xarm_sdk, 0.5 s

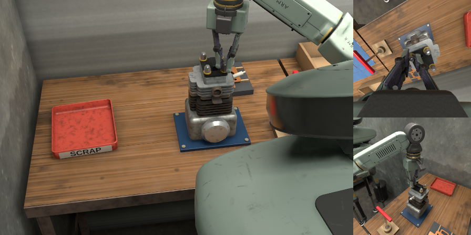R 684 -40 249, 0 0 -100, 52 85 0, 14. Base. Camera -133 288 846, 73 -18 -66, -26 -97 -2
arm.set_servo_cartesian([683.9, -40.1, 249.3, -179.8, -0.2, 148.6])
arm.set_gripper_position(96)
base.move(0.0, 0.0, 0.0)

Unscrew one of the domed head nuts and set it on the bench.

arm.set_servo_cartesian([687.3, -41.0, 249.5, -179.9, 0.4, 213.0])
arm.set_gripper_position(61)
base.move(0.1, 0.1, 0.0)
